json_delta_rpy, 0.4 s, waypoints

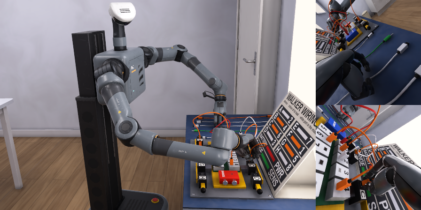R 663 -270 70, 43 23 -87, 28 88 38, 0, tips 11 38 122, 24 56 126, 6 52 124, -13 48 121. L 506 202 6, 1 0 -100, -11 99 0, 7, tips 17 -30 107, 25 -63 109, 6 -43 75, -13 -40 67. Base. Camera 610 -1358 623, -26 92 -30, 97 26 -5

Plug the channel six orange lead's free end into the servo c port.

{"right": {"position": {"x": 0.7, "y": -0.1, "z": -2.5}, "rotation": {"roll": -0.6, "pitch": -0.1, "yaw": 0.5}, "thumb": {"thumb_x": 9.7, "thumb_y": 30.1, "thumb_z": -14.1}, "index": {"index_x": -1.8, "index_y": -25.3, "index_z": -10.7}, "middle": {"middle_x": 0.0, "middle_y": -6.9, "middle_z": -4.1}, "ring": {"ring_x": 0.4, "ring_y": 0.6, "ring_z": -0.1}}, "left": {"position": {"x": 0.7, "y": -0.8, "z": -7.5}, "rotation": {"roll": 0.0, "pitch": 0.1, "yaw": -0.1}, "thumb": {"thumb_x": 0.0, "thumb_y": 0.6, "thumb_z": 0.2}, "index": {"index_x": 0.1, "index_y": 0.1, "index_z": 0.0}, "middle": {"middle_x": 0.0, "middle_y": -0.1, "middle_z": -0.3}, "ring": {"ring_x": -0.2, "ring_y": -0.6, "ring_z": -0.4}}}
